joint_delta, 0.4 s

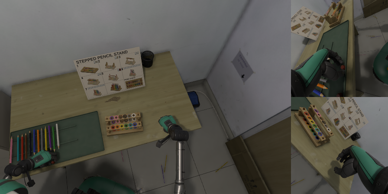R joints 48 36 -35 77 65 -66 -37, 606 -220 900, 10 -7 -99, 62 78 1, 24, tips 15 27 124, 21 66 125, 4 66 126, -13 67 122, -28 69 110. L joints -58 20 28 133 58 -47 -40, 206 328 777, 0 1 -100, -92 39 0, 19, tips 15 -29 124, 24 -63 125, 6 -63 125, -10 -40 66, -22 -39 60. Torso joints 295. Base. Camera 271 -228 1937, 41 16 -90, 37 -93 1

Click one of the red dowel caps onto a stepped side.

R503498499498499499501501t500500500i500500500r500499500l500500500 L504500493486506511488481t500495500i500505500m500508500r500500500l501500499 B500500500
